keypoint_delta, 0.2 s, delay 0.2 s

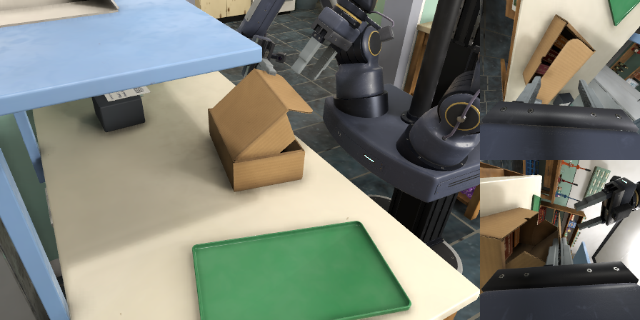R 68 382 896, 27 0 -96, 31 -95 9, 2. L 138 329 790, -56 82 -11, -55 -46 -69, 70. Base. Camera 542, -1 58 82, 100 1 0

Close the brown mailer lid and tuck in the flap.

R502537501491490498505511501 L457521560490504530545515459
